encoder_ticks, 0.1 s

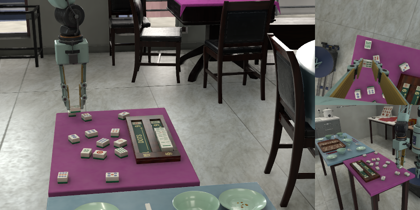R joints -55 49 105 0 26 -67, 473 621 79, 0 0 -100, 85 53 0, 37. Torso joints 161. Base. Camera 1344 -1052 736, -29 90 -34, 95 30 0
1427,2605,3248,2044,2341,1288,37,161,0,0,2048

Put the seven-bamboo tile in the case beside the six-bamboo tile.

1461,2616,3203,2044,2374,1266,28,161,0,0,2048
